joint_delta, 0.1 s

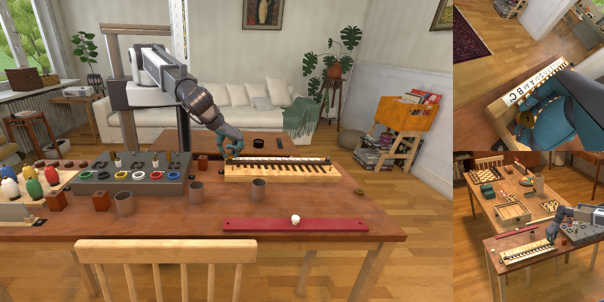R joints -10 81 107 37 -77 -87, 623 213 69, -1 -1 -100, 0 100 -1, 18, tips 15 30 122, 24 62 123, 6 65 123, -8 30 75, -17 31 66. Torso joints 706. Base. Camera 1284 -46 426, -84 31 -44, 34 94 2

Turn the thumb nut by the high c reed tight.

R482491448451682750485t503525490i498486496m499485494r500499496l501500496 B500500500
